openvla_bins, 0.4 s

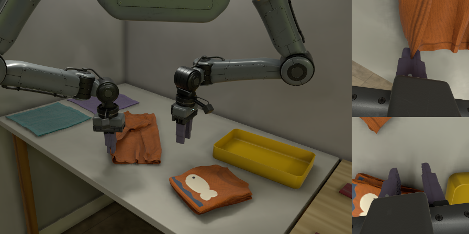R 26 69 1121, -6 91 41, 47 -33 82, 35. L -217 106 1109, 0 92 40, 100 3 -8, 3. Base. Camera 612, 6 -91 -40

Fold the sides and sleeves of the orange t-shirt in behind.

138 128 129 128 111 120 96 142 127 126 127 102 147 2 128 128 128
